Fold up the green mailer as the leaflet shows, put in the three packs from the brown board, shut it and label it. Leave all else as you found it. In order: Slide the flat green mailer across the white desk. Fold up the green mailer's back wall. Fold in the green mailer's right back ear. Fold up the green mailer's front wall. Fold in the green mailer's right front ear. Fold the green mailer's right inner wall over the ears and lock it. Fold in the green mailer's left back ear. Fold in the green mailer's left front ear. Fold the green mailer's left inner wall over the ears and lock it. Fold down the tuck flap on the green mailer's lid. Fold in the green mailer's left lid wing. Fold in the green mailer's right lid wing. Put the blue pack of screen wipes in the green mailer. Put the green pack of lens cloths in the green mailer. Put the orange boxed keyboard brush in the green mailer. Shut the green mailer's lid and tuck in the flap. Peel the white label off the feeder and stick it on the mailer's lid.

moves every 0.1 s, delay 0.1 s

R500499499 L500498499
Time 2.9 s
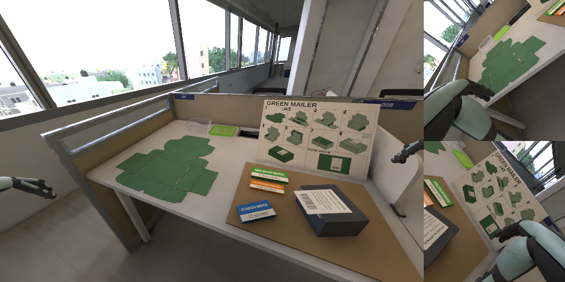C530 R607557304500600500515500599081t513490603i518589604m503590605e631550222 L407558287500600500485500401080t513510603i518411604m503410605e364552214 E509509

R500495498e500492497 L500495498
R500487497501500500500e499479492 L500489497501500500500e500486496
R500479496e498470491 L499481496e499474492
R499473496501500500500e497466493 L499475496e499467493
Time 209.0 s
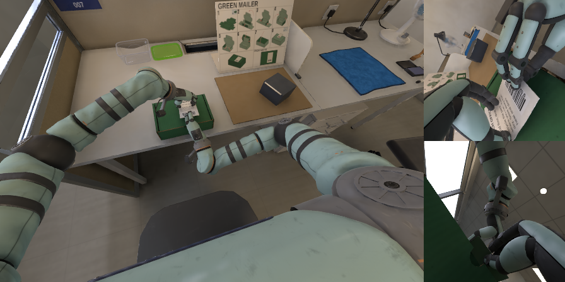C563 R483613334474527593475406521000t513535603i517545605m504544604e567592305 L479616350494596526407504463041t508488604i517434605m504434605e414575276 E484553

Lt508500502i501499501
hold
R499499501 Lt509501501
Lt510501500
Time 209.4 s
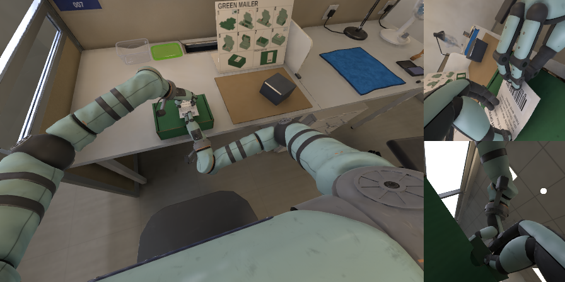C563 R483613334474527593475406521000t513535603i517545605m504544604e567592305 L479616350493596526407503463041t509487605i518434605m504434605e414575276 E484553

R499499501
Lt511501500
Lt511501501
Lt511500501i500498500
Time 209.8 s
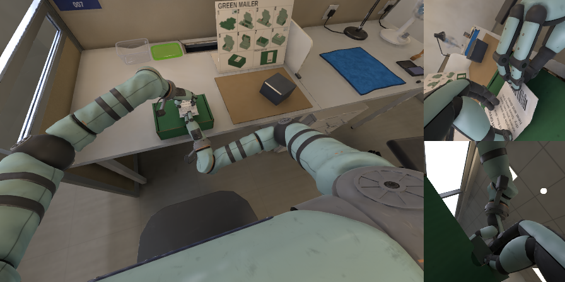C563 R483613334474528593475406521000t513535603i517545605m504544604e566592305 L479616350494596526407504463041t510488604i518434605m504434605e414575276 E484553

Rt500504499i500497499 Lt512500501
Rt499500500i500499500m500499500
Rt500499500i500501500m500501500 Lt513501500
Rt500498500i500502500m500502500
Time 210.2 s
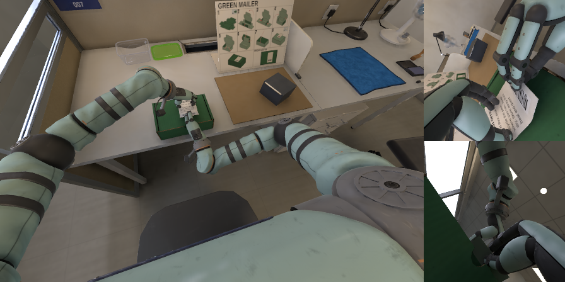C563 R483613334474528593475406521000t512534604i518546605m504544604e566592305 L479615350493596526407503463041t511487604i518433605m504434605e414575276 E484553

R500498500t500498500i500503500m500503500
R500498500t500498500i500503500m500504500 Lt513501500
Rt500491500i500509500m500509501
Rt500487500i500510500m500511501 Lt514501501
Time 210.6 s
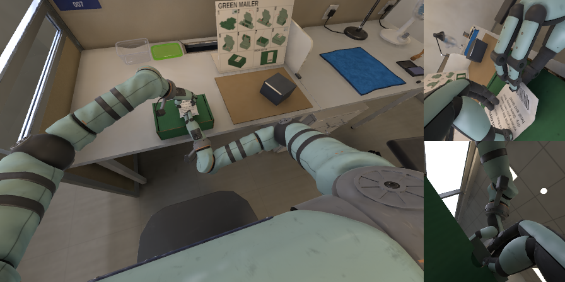C563 R483613334474528593475406521005t512530604i517549605m504548604e567592305 L479615350493596526407503464041t511488604i518433605m504434605e414575276 E484553

Rt500486499
Rt500487499i500505500m500505500 Lt514501501
Rt500488500
Rt500488500 Lt515502500i499499500
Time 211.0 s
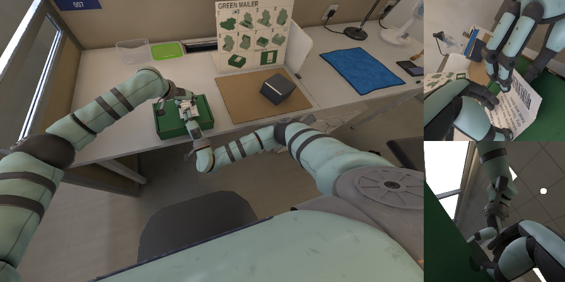C563 R483612334474528593475406521022t513523603i518558605m504558605e567592306 L479615350493596526407503463041t512487605i518433605m504434605e414575276 E484553

Rt500487501
R501502500 Li499500500
R501501500t500486501
R501500500t500486501
